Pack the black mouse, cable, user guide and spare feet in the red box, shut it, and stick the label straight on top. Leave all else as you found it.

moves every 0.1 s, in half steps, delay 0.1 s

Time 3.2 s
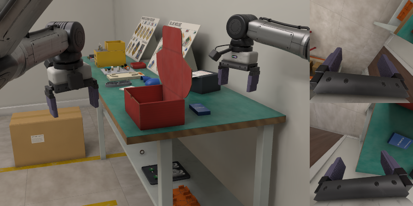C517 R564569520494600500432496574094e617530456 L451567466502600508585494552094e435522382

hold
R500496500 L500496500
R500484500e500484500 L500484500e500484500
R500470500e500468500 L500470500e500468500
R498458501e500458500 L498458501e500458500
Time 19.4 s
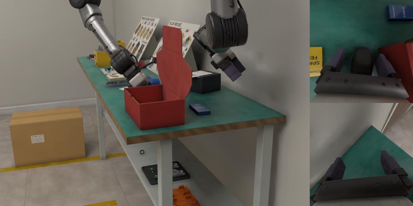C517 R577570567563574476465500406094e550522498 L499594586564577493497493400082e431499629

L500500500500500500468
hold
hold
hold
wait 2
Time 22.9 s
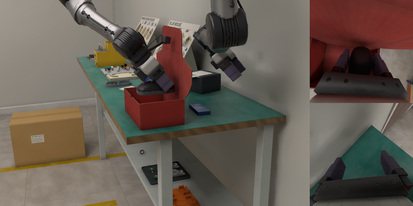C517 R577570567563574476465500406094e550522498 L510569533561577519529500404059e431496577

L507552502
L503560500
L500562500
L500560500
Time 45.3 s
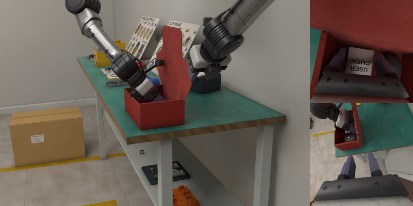C517 R532552495478564573596500529036e579462421 L505589555562576519530500404077e435504596

L495414509
L486422534500504497500
L475442563499506496497
L470470588501506494500
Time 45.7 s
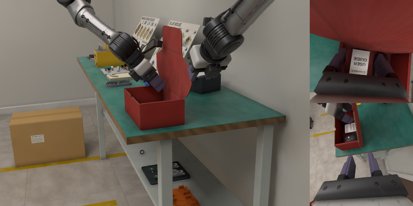C517 R532552495478564573596500529036e579462421 L502571560562576518528499404077e423495605

L470492595501506494500
L474504597501506494500
L475510598502506496500
L479516600503506498500
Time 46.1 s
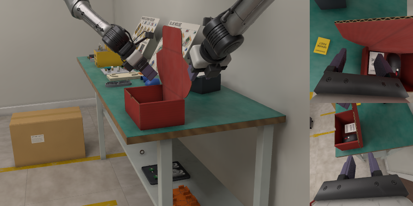C517 R531552495478564573596500529036e579462421 L497569577566574515524498403074e420490620

L484520599502506496500
L491526599502504496500
L495528593503504498500
L499526580502506499500
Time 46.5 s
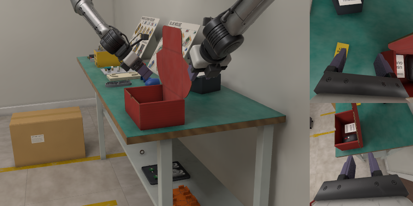C517 R531552495478564573596500529036e579462421 L493574599568572513520499402074e421485638

L501522566500504497500
L500516546500502497500
L498510527502502499500
L500504513
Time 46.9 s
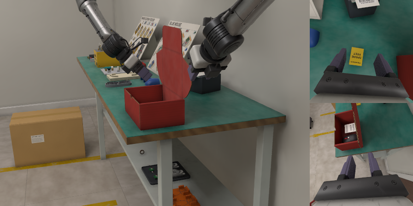C517 R531552495478564573596500529036e579462421 L493579614570571511517500401074e425483647

L501502504
hold
hold
hold
